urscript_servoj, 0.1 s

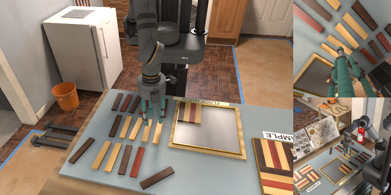R joints 51 -73 34 111 -10 41 18, 482 5 67, -1 0 -100, -14 -99 0, 50. Torso joints 819. Base. Camera 1062 117 667, -75 -17 -64, -19 98 -4
servoj([0.8978, -1.2672, 0.5952, 1.9450, -0.1720, 0.7100, 0.3197])
rq_move(156)
set_torso([0.819])
set_base([0.000, 0.000, 0.0000])

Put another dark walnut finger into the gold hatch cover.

servoj([0.9161, -1.1244, 0.6384, 1.8505, -0.2010, 0.7658, 0.1882])
set_base([0.000, 0.000, 0.0001])
